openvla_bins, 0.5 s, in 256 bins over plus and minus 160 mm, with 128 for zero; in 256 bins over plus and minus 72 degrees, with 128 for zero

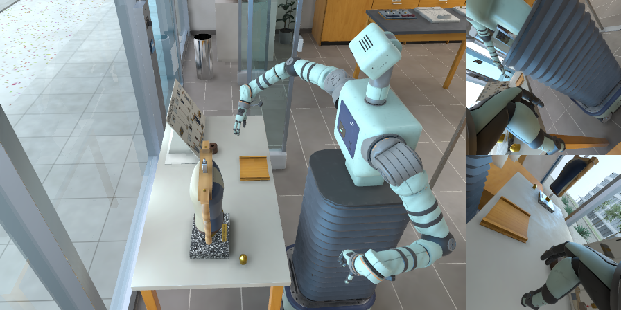R 42 -136 1801, 1 76 64, -50 56 -66, 64, tips 13 1 104, 20 78 105, 5 78 105. L 363 379 1119, -16 76 63, 7 64 -76, 44, tips 12 -1 104, 13 -78 105, 5 -36 62. Base. Camera 1142, -1 -77 -64

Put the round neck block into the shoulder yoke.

127 128 131 128 128 128 203 128 128 128 128 128 128 128 128 128 127 126 129 128 128 128 138 128 128 128 128 128 128 128 128 128 150 93 149
